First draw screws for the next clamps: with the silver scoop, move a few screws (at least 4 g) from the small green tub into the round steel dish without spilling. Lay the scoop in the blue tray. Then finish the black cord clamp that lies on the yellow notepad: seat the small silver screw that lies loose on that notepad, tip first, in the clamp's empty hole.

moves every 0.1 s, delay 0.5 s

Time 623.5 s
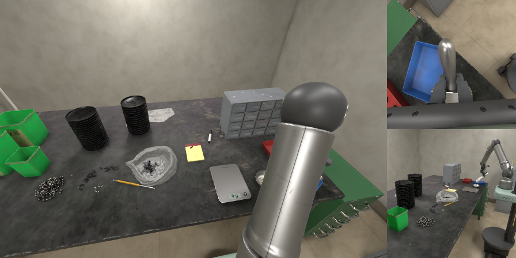C540 R624660351536593501448521417017e560540305

R496519505520501521500e558528456
R490515514518503518500e549530461
R483508524513505512500
R475502533506507506500
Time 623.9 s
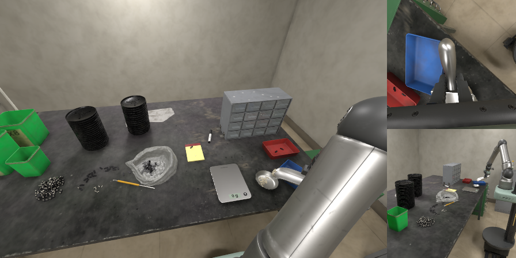C540 R628667348508596528441527424017e581543290

R470497539500508500500
R469494541496508497500
R472494538496508497500
R478495530497507497500
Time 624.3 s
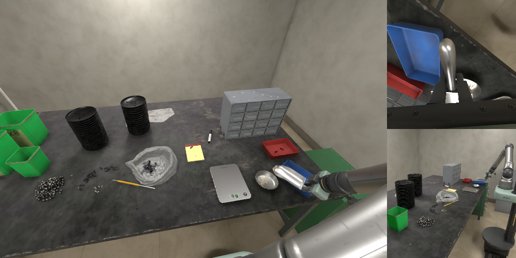C540 R625673353488585551431530434017e600554275

R485496520498505498500
R491497512
hold
hold
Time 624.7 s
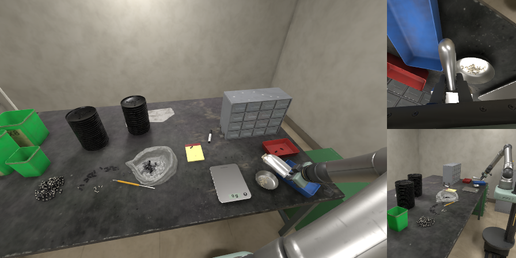C540 R612671370497587549423530443017e590550289

hold
hold
hold
hold
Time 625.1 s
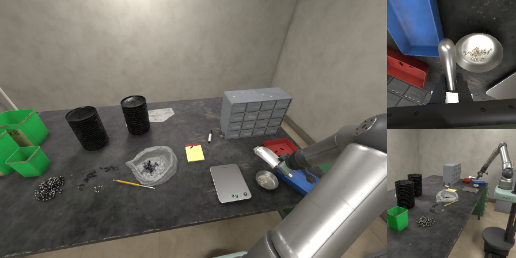C540 R608670376500588548421530446017e584548296

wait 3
R507499498499500500500
R515499495
R525499491497500501500
R536500487496500501500
R542500485495500501500
